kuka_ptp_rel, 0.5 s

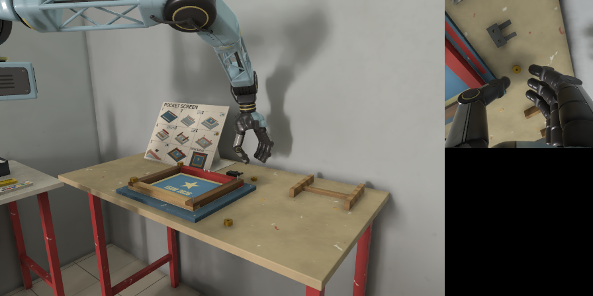R joints 34 85 61 83 94 -57 -123, 851 12 98, 13 0 -99, 98 -17 12, 34, tips 0 -29 176, 30 27 178, 0 28 179, -30 27 178. Torso joints 777. Camera 168 -948 433, 48 84 -25, 86 -50 -2

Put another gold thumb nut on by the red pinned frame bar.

PTP_REL {A1 -2.74, A2 3.88, A3 0.81, A4 -8.04, A5 4.58, A6 -5.31, A7 -28.37}
GRIP(34.1)
